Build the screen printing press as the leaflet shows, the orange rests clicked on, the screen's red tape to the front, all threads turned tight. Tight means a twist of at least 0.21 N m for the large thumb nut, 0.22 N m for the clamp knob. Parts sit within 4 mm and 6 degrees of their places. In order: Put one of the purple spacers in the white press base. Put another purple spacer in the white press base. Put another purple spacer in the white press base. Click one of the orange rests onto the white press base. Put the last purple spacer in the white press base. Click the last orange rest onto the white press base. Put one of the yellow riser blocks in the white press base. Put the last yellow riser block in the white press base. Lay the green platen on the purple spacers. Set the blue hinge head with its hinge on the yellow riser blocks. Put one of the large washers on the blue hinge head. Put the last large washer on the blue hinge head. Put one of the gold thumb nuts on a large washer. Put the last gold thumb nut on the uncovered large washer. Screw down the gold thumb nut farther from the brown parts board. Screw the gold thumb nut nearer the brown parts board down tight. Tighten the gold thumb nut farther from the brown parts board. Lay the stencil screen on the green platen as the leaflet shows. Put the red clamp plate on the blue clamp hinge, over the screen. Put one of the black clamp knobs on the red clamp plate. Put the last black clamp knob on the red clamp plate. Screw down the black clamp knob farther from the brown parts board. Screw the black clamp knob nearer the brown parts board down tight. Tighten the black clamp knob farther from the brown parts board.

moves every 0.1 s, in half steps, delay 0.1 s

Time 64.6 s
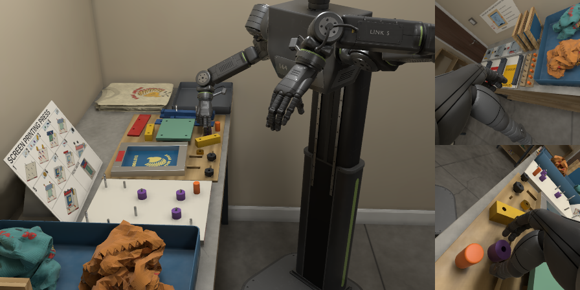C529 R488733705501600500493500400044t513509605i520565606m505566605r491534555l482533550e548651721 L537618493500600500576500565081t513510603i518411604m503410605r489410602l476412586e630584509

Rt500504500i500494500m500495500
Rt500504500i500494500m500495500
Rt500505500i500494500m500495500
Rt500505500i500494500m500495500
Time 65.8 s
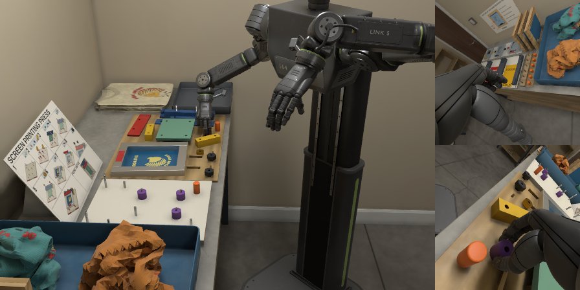C529 R488734705501600500493500400021t513520605i521552606m505554605r492534554l482533548e548651721 L537618493500600500576500565081t513510603i518411604m503410605r489410602l476412586e630584509

R501480498m500489496r500500498l501500498
R498446496t502521494r500500498l500500498
R483420478499504502500t502522493i498489496r500500498l500500498
R462412445499510502500t502523492r500500498l500500498e509486508
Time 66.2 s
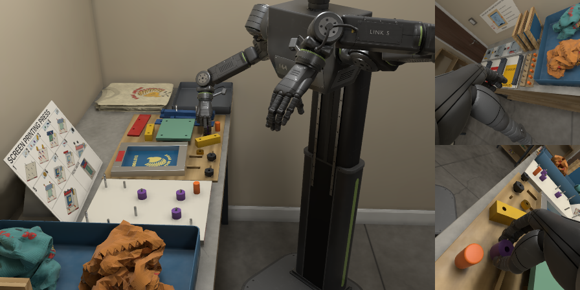C529 R488729705501600500493500400020t513519605i521551605m505554605r492534551l482533546e550648723 L537618494500600500576500565081t513510603i518411604m503410605r489410602l476412586e630584509

R438428411499516502500t502523493r500500498e488510497
R420456387500520500500m500489495r500501498l500501498e461530487
R412482373500522500500e438540482
R411494365499524502500e425544476
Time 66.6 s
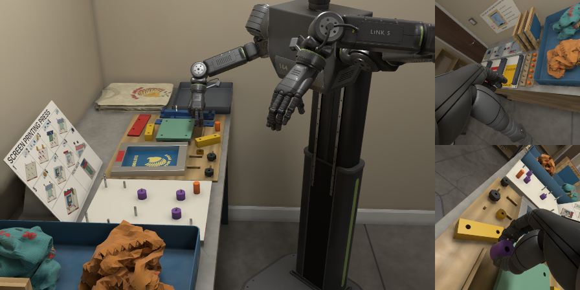C529 R477718689500600501483501401020t513520605i521551605m506554605r492534549l482534544e545651722 L537618493500600500576500565081t513510603i518411604m503410605r489410602l476412586e630584509

R414498363499524502500
R418496360499524502500i497489496r500501499l500501500e412538467
R423498356497524501500e409538461
R427498354499524502500e410544448
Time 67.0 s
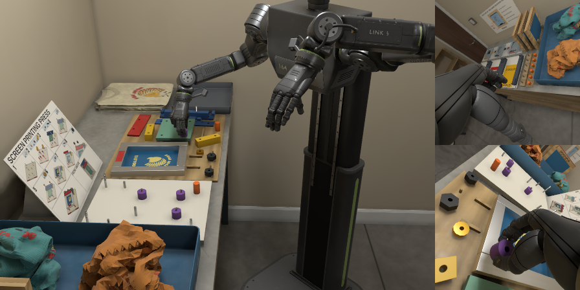C529 R462718666501600501469501405020t513520605i521551605m506554605r492535548l482535543e530658717 L537618493500600500576500565081t513510603i518411604m503410605r489410602l476412586e630584509

R433498353499524502500e417552429
R436496350499524502500
R442496349498524503500
R446498347498524503500
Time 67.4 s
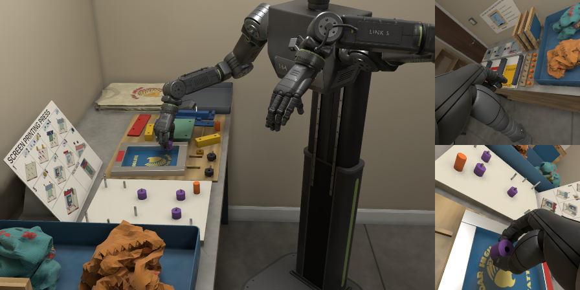C529 R451718643501600501458501409020t513520605i520551605m506554605r492536548l482535543e519665707 L537618493500600500576500565081t513510603i518411604m503410605r489410602l476412586e630584509

R452498344499526502500
R456498342499524502500
R460496339499524502500e461542349
R464496340499524502500
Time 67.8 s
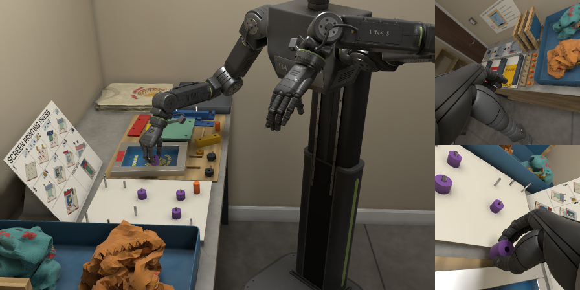C529 R441718613500600500443500418020t513520605i520551605m506554605r492536548l482535543e506676680 L537618493500600500576500565081t513510603i518411604m503410605r489410602l476412586e630584509

R471498337499524502500
R475498337499522502500
R481498343501522503500
R486496354501520503500e474472365
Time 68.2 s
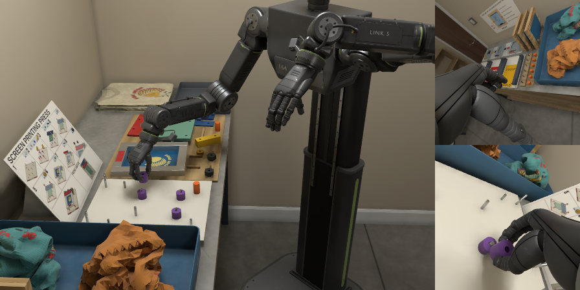C529 R435718589500600500433500426020t513520605i520551605m506554605r492536548l482535543e502678660 L537618493500600500576500565081t513510603i518411604m503410605r489410602l476412586e630584509

R493500377501516503500e469464395
R495508407499512502500e469464426
R497512441499508502500e476472452
R498510473
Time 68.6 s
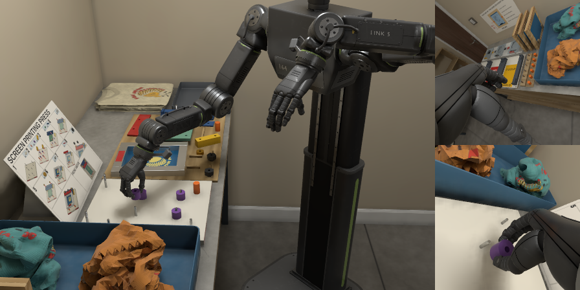C529 R433718565499600500425500434020t513520605i520551605m506554605r492536548l482535543e497671639 L537619493500600500576500565081t513510603i518411604m503410605r489410602l476412586e631584509

hold
hold
hold
hold
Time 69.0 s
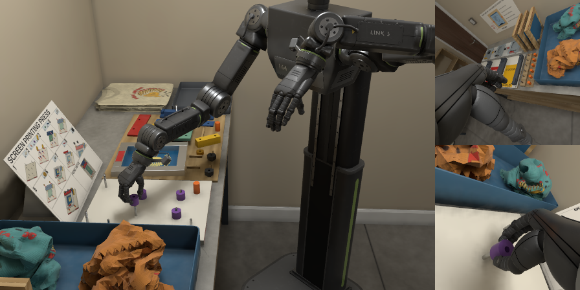C529 R432719563499600500424499435020t513520605i520551605m506554605r492536548l482535543e496671638 L537618493500600500576500565081t513510603i518411604m503410605r489410602l476412586e631584509

hold
Rt503523493m499489495r500501499
hold
R500498504
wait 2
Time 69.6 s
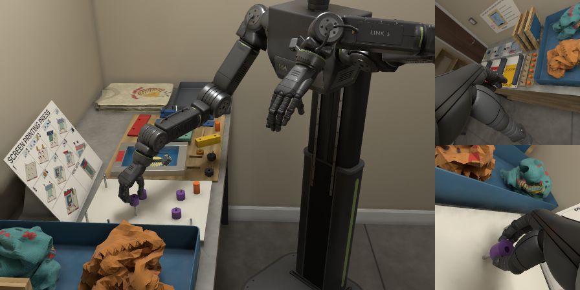C529 R432719563499600500424499435020t514519605i520551605m505553605r492536547l482535543e496671638 L537618493500600500576500565081t513510603i518411604m503410605r489410602l476412586e631584509

hold
R501502498499500497500
R502504497e489490495
R502510497e487490499
R500514500e488492500
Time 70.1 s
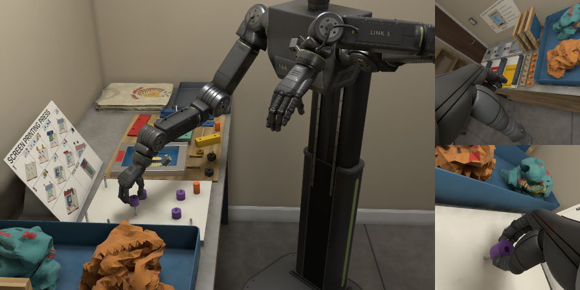C529 R432720562500600500424500435020t514519605i520551605m505553605r492536547l482535543e495670638 L537618493500600500576500565081t513510603i518411604m503410605r489410602l476412586e631584509

R499522502e493494496
R501530503
R501534503
R501534503
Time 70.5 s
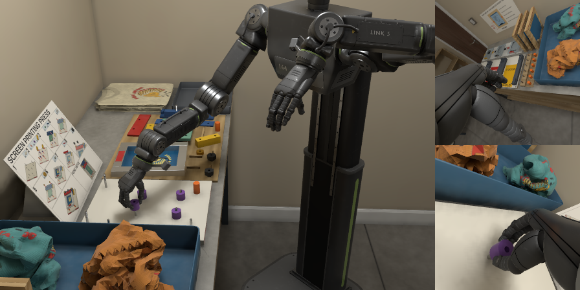C529 R432725562500600500424500435020t514519605i520551605m505553605r492536547l482535543e494669637 L537618493500600500576500565081t513510603i518411604m503410605r489410602l476412586e631584509

R501532503
R501530503
R501520503
R501510503
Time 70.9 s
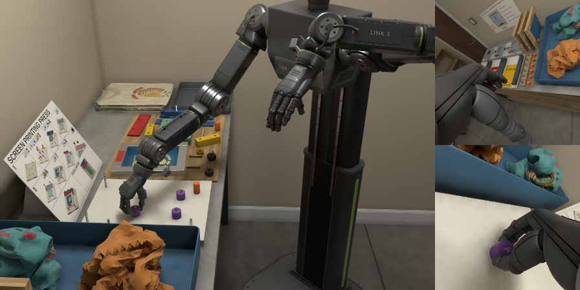C529 R432730562500600500424500435020t514519605i520551605m505553605r492536547l482535543e495669636 L537618493500600500576500565081t513510603i518411604m503410605r489410602l476412586e630584509

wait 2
Rt501523493
hold
Rt500512497i499494498m500495498
R501498503t501500500i500500501m500499500
R501496503t500499500i500501500m500501500
Rt500499500i500502500m500502500
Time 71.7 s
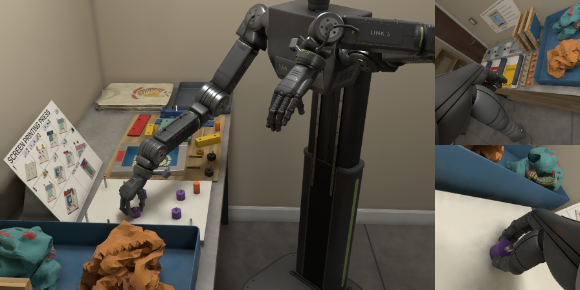C529 R432731562500600500424500435023t514517605i520553606m505554605r492536547l482535543e495669635 L537618493500600500576500565081t513510603i518411604m503410605r489410602l476412586e630584509

R501494503t500499500m500502500
Rt500498500i500503500m500503500
R501494503t499493500i500510500m500508500r500499503l500500501
Rt499491500i500514500m500512500l501498503
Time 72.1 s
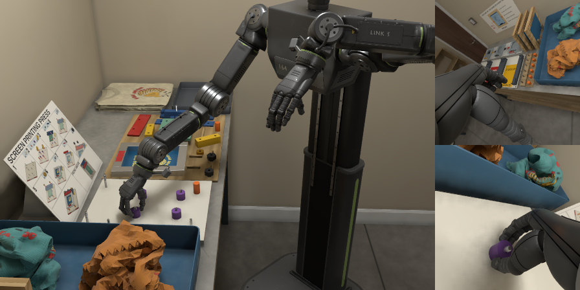C529 R432730562500600500424500435031t514514605i520557606m505559605r492536548l482535543e495669635 L537618493500600500576500565081t513510603i518411604m503410605r489410602l476412586e631584509

R501478510t499495500r500498506l500498504
R499448521r500500503l500499502
R496436554500502500500m500502500r499501503l500500501
R489448602500504500500t500501500r500500502l500500501
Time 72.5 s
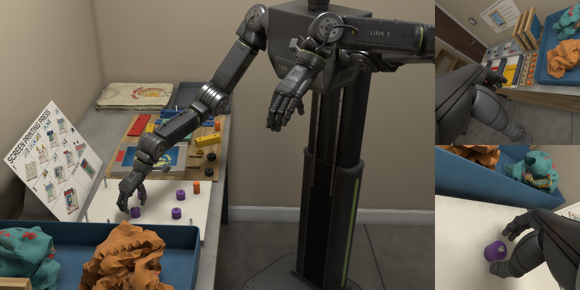C529 R432725564500600500424500435046t513509605i520568606m505568605r492535552l482533547e495670638 L537619493500600500576500565081t513510603i518411604m503410605r489410602l476412586e631584509

R488472642500506500500r500500502
R487488662500506500500l500500501
R492496668500506500500r500499501l500500501
R500498668501506498500l501500501
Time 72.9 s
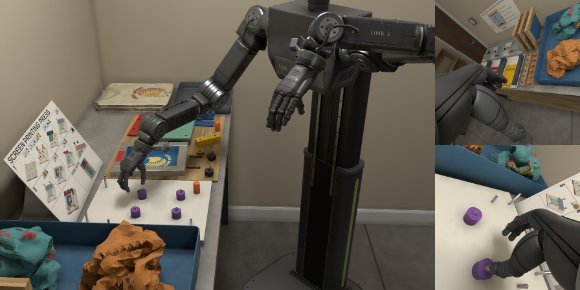C529 R430720590500600500422499438046t513510605i520568606m505568605r492535554l482533548e496674663 L537618493500600500576500565081t513510603i518411604m503410605r489410602l476412586e631584509

R507500668501508498500l501500501
R514500668501508498500l500500501
R524500667500508500500r500500501l500500501
R532500665500506500500l500500501
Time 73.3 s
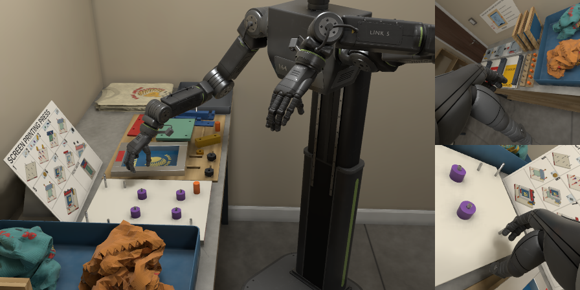C529 R432720619500600499419500442046t513510605i520568606m505568605r492534555l482533549e502671687 L537618493500600500576500565081t513510603i518411604m503410605r489410602l476412586e630584509

R542500664500506500500
R549500662500508500500
R558498658501508498500
R568498654503508499500
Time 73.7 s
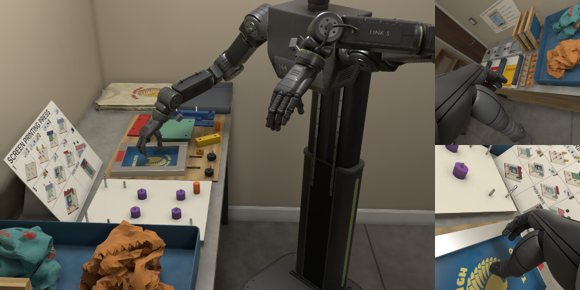C529 R440720647500600499416499445046t513510605i520568606m505568605r492534556l482533550e514661709 L537618494500600500576500565081t513510603i518411604m503410605r489410602l476412586e630584509

R575500650503506499500
R585500646502508501500
R592500642500508500500
R600500637500508500500e625442542
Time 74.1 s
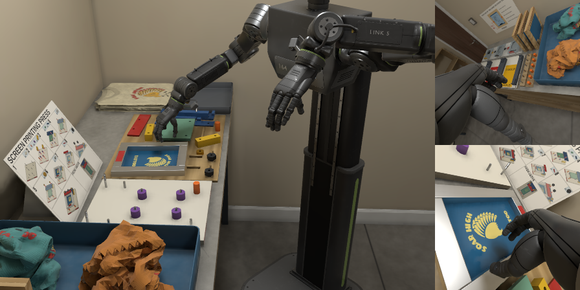C529 R454720671500600499414499448046t513510605i520568606m505568605r492534556l482533550e531648723 L537618493500600500576500565081t513510603i518411604m503410605r489410602l476412586e630584509

R608500633503508499500e642460519
R613500629503508499500e653474498
R620498624502508501500e656480478
R626500618502508501500e659496452
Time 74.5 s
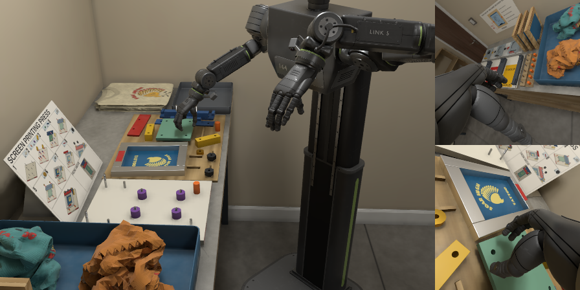C529 R473720693500600499412500452046t513510605i520568606m505568605r492534556l482533550e556642725 L537618493500600500576500565081t513510603i518411604m503410605r489410602l476412586e630584509

R624500610502508501500e649506434
R619502597e627512427
R600512578500506500500e591518432
R570530554e553526446
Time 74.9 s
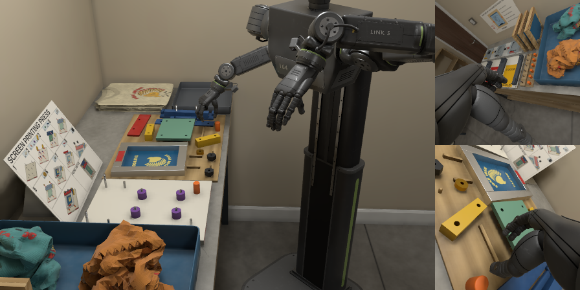C529 R493720710499600500411499455046t513510605i520568606m505568605r492534556l482533550e578644713 L537618493500600500576500565081t513510603i518411604m503410605r489410602l476412586e630584509

R542536531e521524466
Re505516484
R506512506501500498500
hold
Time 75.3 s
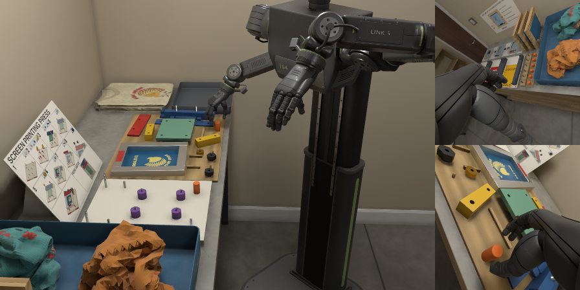C529 R498725713500600500410499456046t513510605i520568606m505568605r492534556l482533550e581647709 L537618493500600500576500565081t513510603i518411604m503410605r489410602l476412586e630584509

hold
hold
hold
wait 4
R498516499t500505500i499495500m500495500
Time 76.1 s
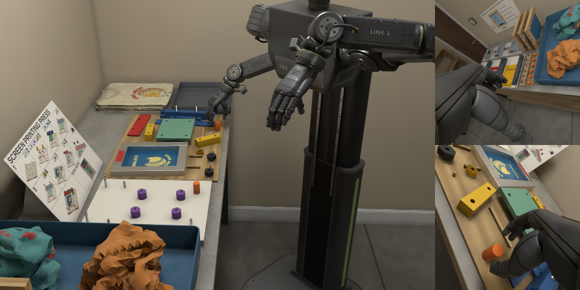C529 R498725713500600500410500456046t513510605i520568606m505568605r492534556l482533550e581647709 L537618493500600500576500565081t513510603i518411604m503410605r489410602l476412586e630584509

R499532497
R499538497i500494500m500495500
R500534500t500504500i500493500m500495500
Rt500505500i500493500m500495500
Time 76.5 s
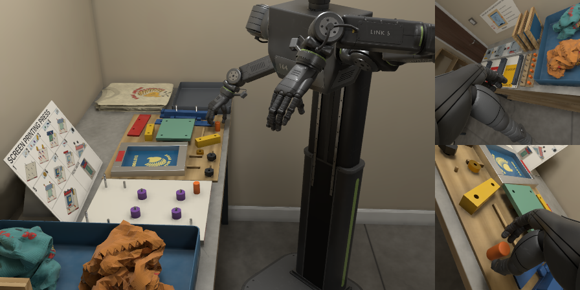C529 R498730713500600500410500456034t513515605i520561606m505562605r492534556l482533550e579650708 L537618493500600500576500565081t513510603i518411604m503410605r489410602l476412586e630584509

R500510500i500493500m500495500
Rt500506500i500493500m500495500
Rt500505500i500493500m500495500
Rt500506500i500493500m500495500
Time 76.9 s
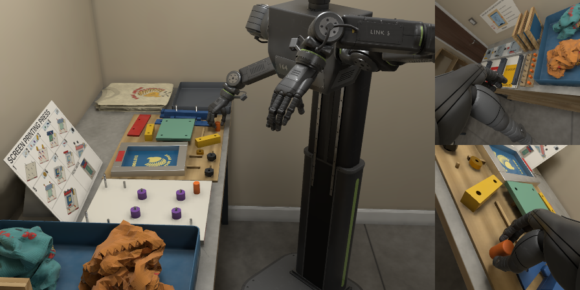C529 R498732713500600500410500456020t513521605i520552606m505556605r492534556l482533550e579651708 L537618493500600500576500565081t513510603i518411604m503410605r489410602l476412586e630584509

Rt500506499i500493499m500495500
Rt500501499i500498499m500495500
Rt500504499i499496499m500499500
Rt501511497i499493498m500497498r500500499
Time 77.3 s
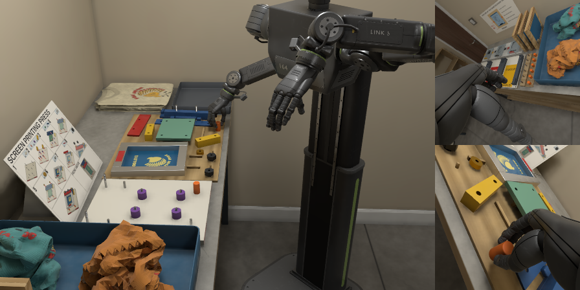C529 R498732713500600500410500456017t513521605i520550606m505552606r492534556l482533550e579651708 L537618493500600500576500565081t513510603i518411604m503410605r489410602l476412586e630584509

Rt502518495i498491497m500495497r500500497l500500498
Rt502519495i498490497m499493497l501500498
Rm499493497
Rt502518495i498490496r500500498l501500498
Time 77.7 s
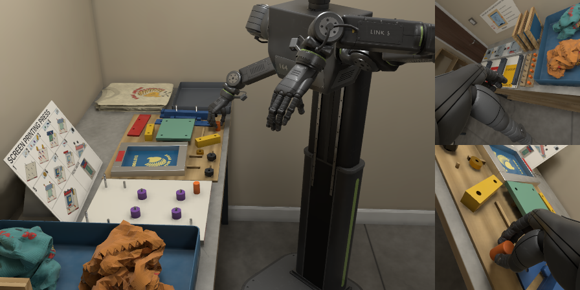C529 R498732713500600500410500456014t512524605i520549606m505552605r492534553l483533548e579651708 L537618493500600500576500565081t513510603i518411604m503410605r489410602l476412586e630584509

Ri498489496m500492497r500500498
R500482500
R497450498t503519494r500500498l500500498
R482424479m500492496r500500498
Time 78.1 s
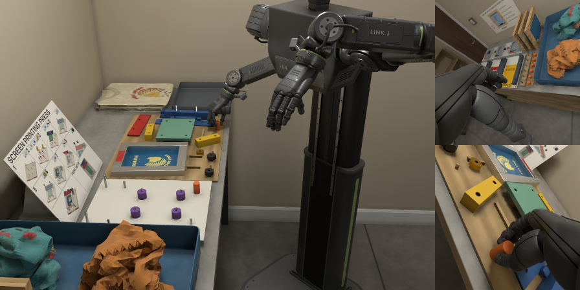C529 R498728713500600500410500456014t512524605i521548606m505552605r492534551l483533546e580649708 L537618493500600500576500565081t513510603i518411604m503410605r489410602l476412586e630584509

R461412449r500500498l500500498
R438428415t503520494i497489496r500500498l500501498
R422456391e462540500
R415482377e448574481
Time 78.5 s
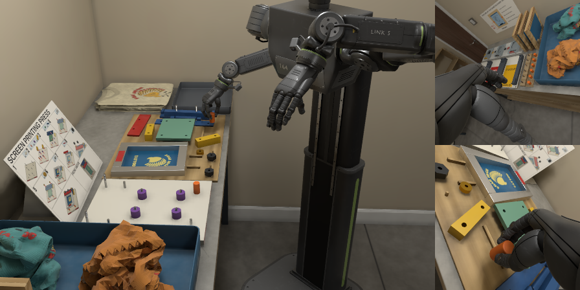C529 R489716701500600500410500456014t512524605i521548606m506552605r492534549l482534544e578648711 L538618493500600500576500565081t513510603i518411604m503410605r489410602l476412586e630584509

R412494370r500501499l500501499e436590466
R419500366e429594455
R424500362500500500500e418580465
R433498360e416572461
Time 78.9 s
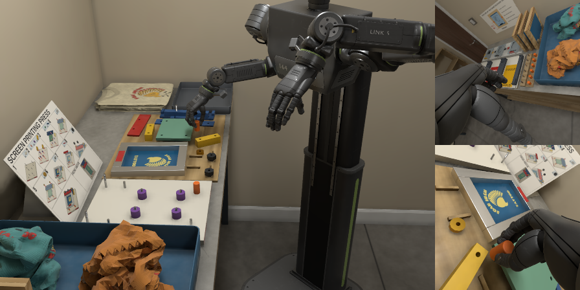C529 R474716677500600500410500456014t512524605i521548606m506552605r492535548l482535543e566663705 L537618493500600500576500565081t513510603i518411604m503410605r489410602l476412586e630584509

R439498357t504519493m499491496r499501499e410560466
R446498354e412560451
R454498352
R463498349e427560418
